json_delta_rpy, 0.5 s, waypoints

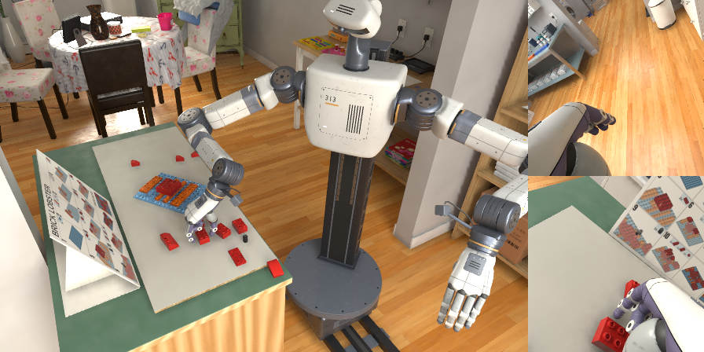R 541 -293 28, 0 0 -100, 79 -61 0, 29, tips 15 17 124, 15 77 125, 6 44 74, -10 40 66, -22 40 60. L 565 394 127, 0 0 -100, -98 17 0, 96, tips 15 12 123, 21 -106 124, 4 -106 125, -13 -107 122, -28 -104 102. Base. Camera 1258 263 888, -73 -35 -58, -43 90 -1

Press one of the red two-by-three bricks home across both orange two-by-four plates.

{"right": {"position": {"x": -0.2, "y": 0.1, "z": -0.4}, "rotation": {"roll": 0.0, "pitch": -0.1, "yaw": 0.0}, "grip": 0.21, "thumb": {"thumb_x": 0.0, "thumb_y": 6.2, "thumb_z": 0.0}, "index": {"index_x": 0.0, "index_y": -5.9, "index_z": 0.0}, "middle": {"middle_x": 0.0, "middle_y": 0.3, "middle_z": -0.5}, "ring": {"ring_x": 0.0, "ring_y": -0.1, "ring_z": 0.0}, "little": {"little_x": 0.1, "little_y": 0.0, "little_z": 0.1}}, "left": {"position": {"x": 0.0, "y": 0.1, "z": -0.1}}, "base": {"forward": 0.1, "left": 0.1, "turn_left": 0.0}}
